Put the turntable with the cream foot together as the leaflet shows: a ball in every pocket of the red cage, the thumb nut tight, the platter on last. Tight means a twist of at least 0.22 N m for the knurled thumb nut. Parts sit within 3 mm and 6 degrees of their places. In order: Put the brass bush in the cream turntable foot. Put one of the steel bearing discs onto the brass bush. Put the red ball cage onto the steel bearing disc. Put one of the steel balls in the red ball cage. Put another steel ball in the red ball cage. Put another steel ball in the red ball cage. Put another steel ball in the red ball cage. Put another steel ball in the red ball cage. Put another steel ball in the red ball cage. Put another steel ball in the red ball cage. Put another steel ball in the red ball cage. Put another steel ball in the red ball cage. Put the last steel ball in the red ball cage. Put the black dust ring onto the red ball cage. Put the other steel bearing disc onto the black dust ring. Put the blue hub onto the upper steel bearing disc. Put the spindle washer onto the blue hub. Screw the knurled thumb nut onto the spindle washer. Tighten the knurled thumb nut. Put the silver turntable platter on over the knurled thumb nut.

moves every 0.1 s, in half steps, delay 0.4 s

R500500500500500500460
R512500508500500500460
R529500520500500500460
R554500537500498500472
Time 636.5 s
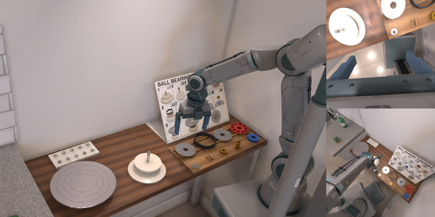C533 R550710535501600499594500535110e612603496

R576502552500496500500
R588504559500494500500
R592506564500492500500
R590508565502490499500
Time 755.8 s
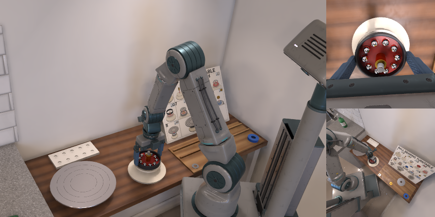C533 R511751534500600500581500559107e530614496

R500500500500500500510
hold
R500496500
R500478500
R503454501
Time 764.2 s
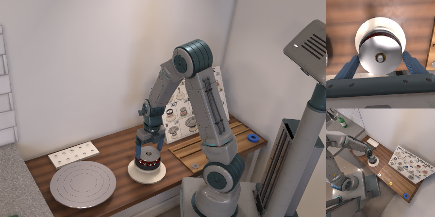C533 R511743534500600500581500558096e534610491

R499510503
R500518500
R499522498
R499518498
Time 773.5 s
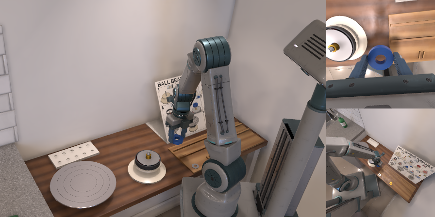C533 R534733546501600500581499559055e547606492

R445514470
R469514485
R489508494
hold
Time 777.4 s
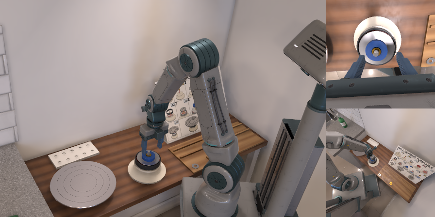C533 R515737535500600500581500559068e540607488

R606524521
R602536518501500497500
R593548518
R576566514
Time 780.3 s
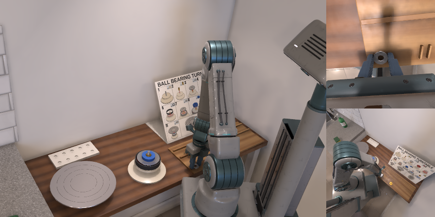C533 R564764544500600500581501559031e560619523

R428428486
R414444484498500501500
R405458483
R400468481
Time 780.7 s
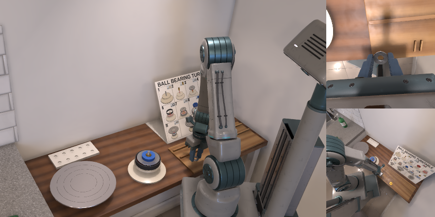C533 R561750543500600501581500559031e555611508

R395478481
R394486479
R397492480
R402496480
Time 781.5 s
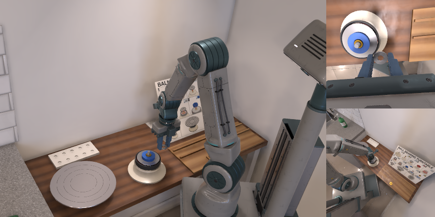C533 R523735536501600500581499559031e544606487

hold
R500500500
R500500500
R500504500
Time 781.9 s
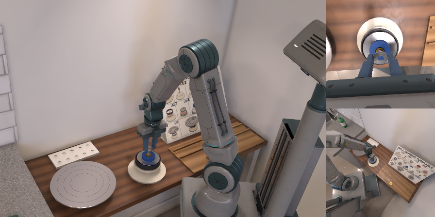C533 R511737534500600500581500559031e537608487

R502512499
R504520498
R502522499
R500520500
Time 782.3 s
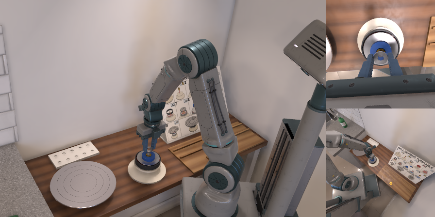C533 R511737534500600500581500559031e537608487

R500520500
R500520500
hold
hold
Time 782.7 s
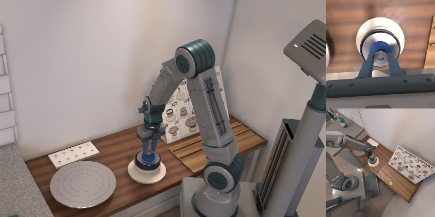C533 R511740534500600500581500559031e535609489

hold
hold
R500500500500500500519
hold
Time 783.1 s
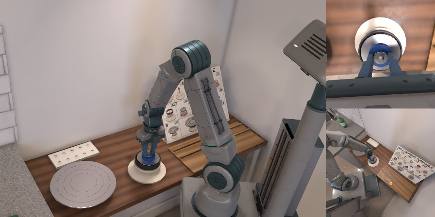C533 R511743534500600500581500559031e533611491

hold
hold
R502496499
R503480501
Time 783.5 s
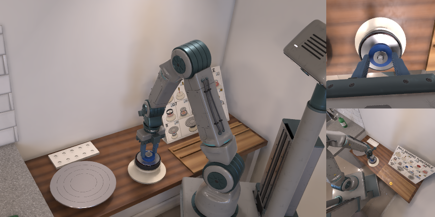C533 R511743534500600500581500559050e533611491

R508464503
R533460516500496500500
R564468526500490500500
R589482537500480500500
R597492542500470500500
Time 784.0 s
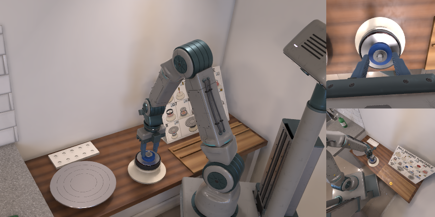C533 R512741534500600500581500559050e534610490

R601498545499458498500
R603500544501450497500
R603500544501446497500
R603500544502446499500
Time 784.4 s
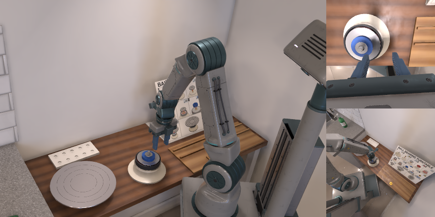C533 R525735539500600500575500567050e543606489

R603500544500444500500
R603502544501444497500
R603504544501444497500
R603508544501444497500
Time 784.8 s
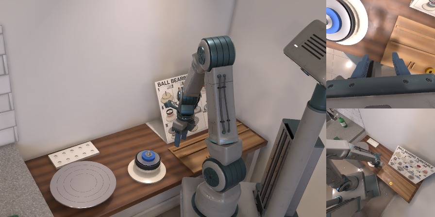C533 R546735549500600500547500588050e552606495

R603512544499444498500
R601516540499446498500
R599524541502450499500
R595536541502456499500
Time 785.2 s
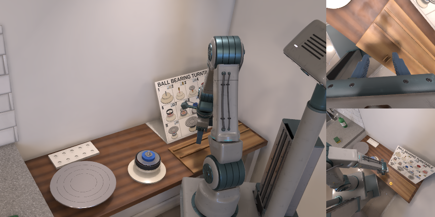C533 R567736558500600500509500600050e560607502

R582554536502468499500
R565568528499478498500
R540566515
R517552508502496499500
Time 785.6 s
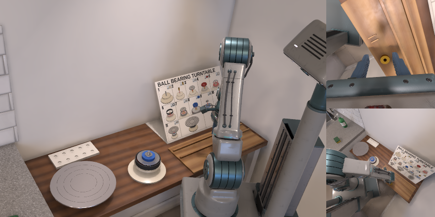C533 R587740567499600500473500596050e571611512

R503528503
hold
R499500498500500500500
hold
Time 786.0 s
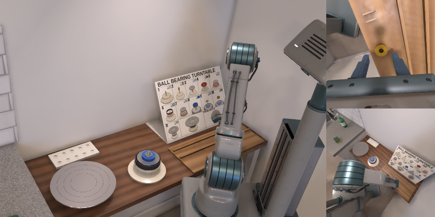C533 R599753572500600499460501592050e580620524

R499504498
R497520499
R494538501
R496540502
R498530501
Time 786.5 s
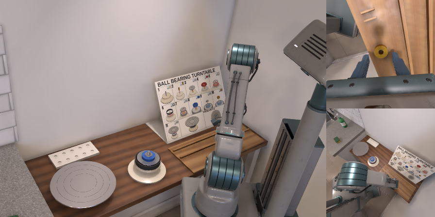C533 R599755572500600500460500591050e581622527

R500514500
hold
hold
R500500500500500500477
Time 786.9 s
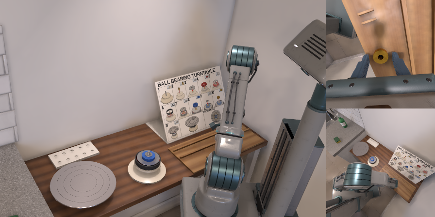C533 R598761572500600500460500591050e582626530

hold
hold
hold
R500496500
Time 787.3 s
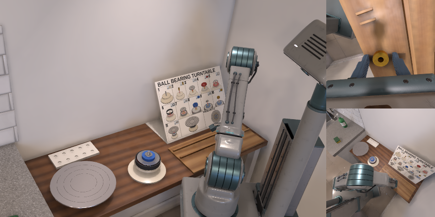C533 R598763572500600500460500592050e583627532

R500480500500500500493e487488490
R497460499500498500504
R483434492500492500500
R469416485500486500500
R446416476500472500500
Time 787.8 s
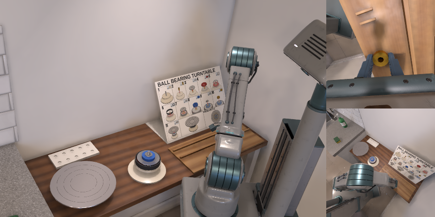C533 R598762572500600500460500592033e583627531

R424428468500458500500
R410446461499444498500
R405458459497436499500
R403470458498432501500
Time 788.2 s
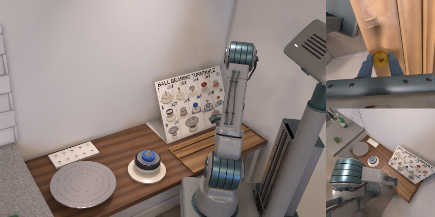C533 R594748570500600501453499588033e578619523

R403476458498430501500
R400482457500430500500
R398486458500430500500
R398490458500430500500
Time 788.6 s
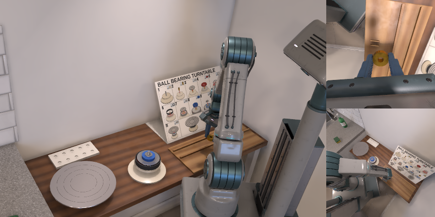C533 R576738562500600500422500562033e572610509

R399492455498432501500
R399494455498432501500
R399496455500432500500
R397498456500436500500
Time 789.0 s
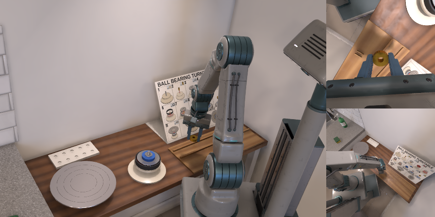C533 R555734553500600500401500517033e567606501

R395500455500444500500
R395502457499458503500e475506509
R405502459499472503500e474508511
R432510469498486501500e476510515
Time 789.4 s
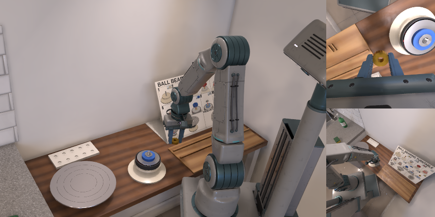C533 R535733544501600500405501468033e562605497

R457516482
R482514493
R495504498501500502500
hold
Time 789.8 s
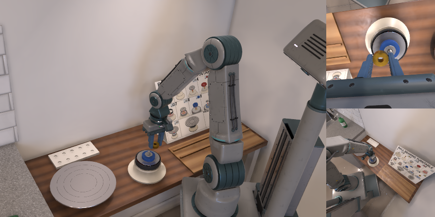C533 R515733535500600500417500444033e557606498

R500498500
hold
hold
R503510501
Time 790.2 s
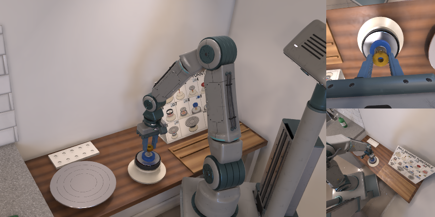C533 R511736533500600500418500443033e553607500

R503520501
R503522501
R501516502
R500510500
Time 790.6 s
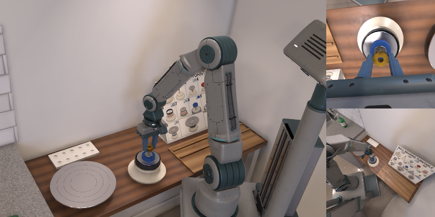C533 R511736533500600500418500443033e554607500

hold
hold
hold
R503500501500546500500
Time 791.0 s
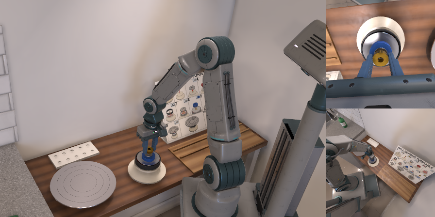C533 R511739534499600500418499443033e552609502

R503500501500594500500
R503500501500616500500
R503500501500618500500
R503500501500618500500
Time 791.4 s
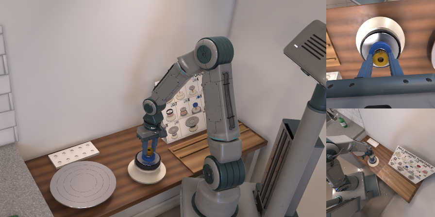C533 R511740533499600499417499445033e552609503

R501500502500620500500
R503500501499620503500
R503500501499620503500
R503500503501618502500
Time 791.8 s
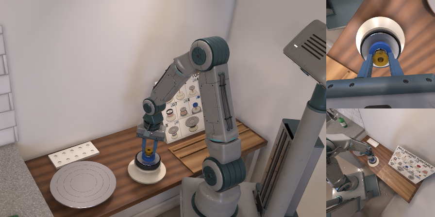C533 R511740533500600500402500522033e548608499

R503500503500618500500
R503500501500618500500
R503500501500618500500
R503500501500620500500
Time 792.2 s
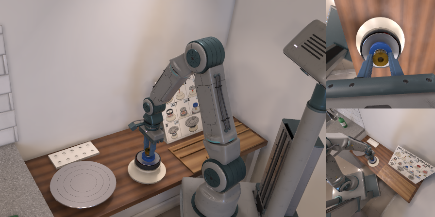C533 R511740533500600500451500587033e544608496

R503500501501620502500
R503500501499618503500
R503500501499618503500
R503500501498618501500
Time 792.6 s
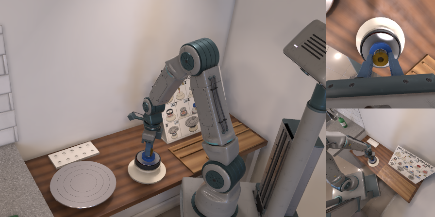C533 R511740533500600500532500595033e539609492

R503500501498618501500e467508475
R503498501498620501500
R503498501499620503500
R503498501501618502500
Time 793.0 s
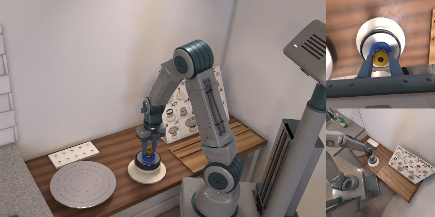C533 R511740534500600500592500540033e535609488

R503500501501618502500
R503500501501618502500
R503500501501618502500
R503500501501618502500
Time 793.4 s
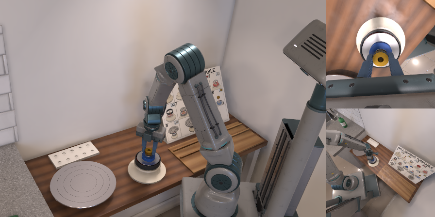C533 R511740534500600500591500458033e528611483

R503500501500618500500
R503500501500620500500
R503498501501620502500
R501498502501618502500
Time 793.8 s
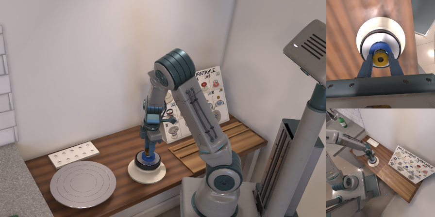C533 R511740534500600500520500402033e520615476

R501498502498610501500
R501498502500572500500
R501498502500530500500
hold
